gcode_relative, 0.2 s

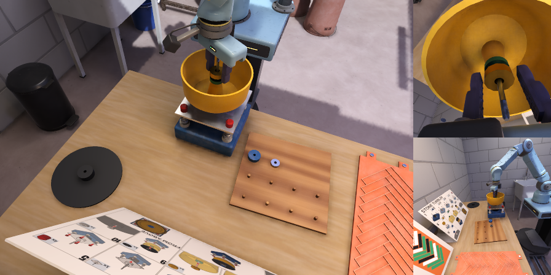R 561 117 203, 0 0 -100, 48 88 0, 41. Base. Camera 1016 275 605, -55 -19 -82, -37 93 3

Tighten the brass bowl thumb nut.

G91 G1 X2.2 Y0.5 Z0.1 A0.0 B0.0 C4.8 S36.9
